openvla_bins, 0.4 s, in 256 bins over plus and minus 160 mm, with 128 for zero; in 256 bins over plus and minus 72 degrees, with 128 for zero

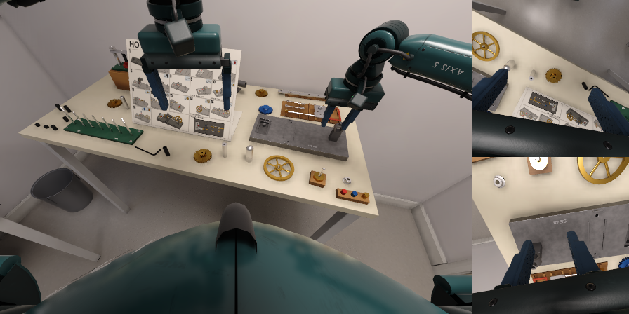R 281 -97 511, 1 58 82, -97 -17 14, 45. L -79 -105 346, 0 64 77, -100 0 0, 110. Base. Head 0 50. Camera 483, 0 -64 -77

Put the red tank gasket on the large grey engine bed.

117 116 178 126 161 174 105 128 128 128 128 128 128 255 128 128 128 128 128
